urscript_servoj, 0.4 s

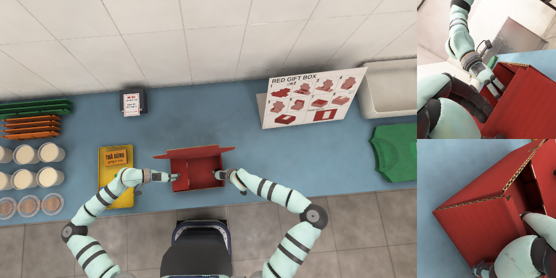R joints 100 65 -101 110 -103 35 139, 526 -127 822, 37 -14 -92, -3 99 -16, 3, tips 10 36 103, 22 51 103, 3 52 103. L joints 59 64 -49 103 -63 49 92, 503 100 878, 17 -48 -86, 9 88 -47, 23, tips 13 -22 103, 17 -57 104, 4 -59 103. Torso joints 168. Base. Camera 429 -64 1990, 21 0 -98, -2 -100 0
servoj([1.7425, 1.1304, -1.7542, 1.9198, -1.7905, 0.6023, 2.4233]) # right
rq_move(245) # right
set_thumb([0.010, 0.036, 0.103]) # right
set_index([0.022, 0.051, 0.103]) # right
set_middle([0.003, 0.052, 0.103]) # right
servoj([1.0248, 1.1185, -0.8632, 1.8049, -1.1028, 0.8570, 1.6005]) # left
rq_move(181) # left
set_thumb([0.013, -0.022, 0.103]) # left
set_index([0.017, -0.057, 0.104]) # left
set_middle([0.004, -0.059, 0.103]) # left
set_torso([0.168])
set_base([0.000, 0.000, 0.0000])

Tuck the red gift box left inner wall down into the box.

servoj([1.7477, 1.1164, -1.7630, 1.9116, -1.8084, 0.6140, 2.4349]) # right
rq_move(255) # right
set_thumb([0.018, 0.072, 0.078]) # right
set_index([0.017, 0.033, 0.095]) # right
set_middle([0.004, 0.043, 0.099]) # right
servoj([1.1644, 1.1803, -1.0850, 1.9512, -1.5171, 0.6249, 2.0933]) # left
rq_move(240) # left
set_thumb([0.014, -0.030, 0.102]) # left
set_index([0.017, -0.053, 0.104]) # left
set_middle([0.004, -0.059, 0.104]) # left
set_torso([0.167])
set_base([0.000, 0.000, -0.0005])
